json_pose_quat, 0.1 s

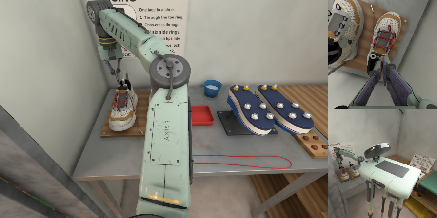R 853 4 192, 0 0 -100, -5 100 0, 3. Base. Head -17 41. Camera 236 -25 517, 72 -22 -66, -29 -96 0
{"arm": {"position": [0.853, 0.004, 0.192], "rotation": [0.001, -0.026, 1.000, -0.001], "gripper": 0.003}, "base": [0.000, 0.000, 0.000], "head": [-0.299, 0.722]}

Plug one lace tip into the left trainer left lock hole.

{"arm": {"position": [0.854, 0.004, 0.181], "rotation": [-0.001, -0.026, 1.000, -0.002], "gripper": 0.000}}
